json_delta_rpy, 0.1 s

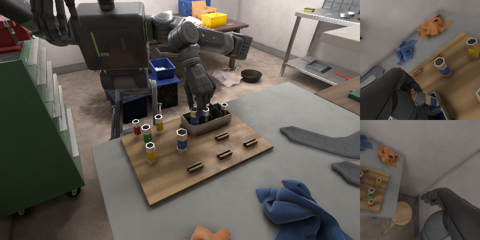R 436 -15 337, 0 0 -100, 100 0 0, 96, tips 15 -12 123, 21 106 124, 4 106 125, -13 107 122, -28 104 102. L 494 308 96, 0 -1 -100, -92 -40 1, 13, tips 15 -27 124, 15 -65 126, 6 -45 62, -10 -42 56, -22 -41 51. Camera 1013 225 467, -79 5 -61, 8 100 -2

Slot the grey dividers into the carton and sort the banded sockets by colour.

{"left": {"position": {"x": -0.6, "y": 0.4, "z": -0.9}, "grip": 0.00}}
